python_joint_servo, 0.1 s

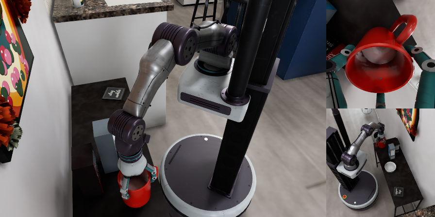R joints -83 65 66 49 -73, 114 474 121, 0 0 -100, -91 40 0, 84, tips 0 -51 123, 42 24 123, -41 24 123. Torso joints 519. Camera -130 755 728, 35 -66 -67, -88 -47 0
arm.servo_j([-1.457, 1.130, 1.146, 0.863, -1.268])
arm.gripper.move(0.084)
arm.move_thumb(0.000, -0.051, 0.123)
arm.move_index(0.042, 0.024, 0.123)
arm.move_middle(-0.041, 0.024, 0.123)
torso.move(0.519)

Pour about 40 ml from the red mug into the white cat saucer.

arm.servo_j([-1.442, 1.060, 1.308, 0.772, -1.344])
arm.gripper.move(0.070)
arm.move_thumb(0.000, -0.013, 0.115)
arm.move_index(-0.003, -0.002, 0.105)
arm.move_middle(0.002, -0.002, 0.105)
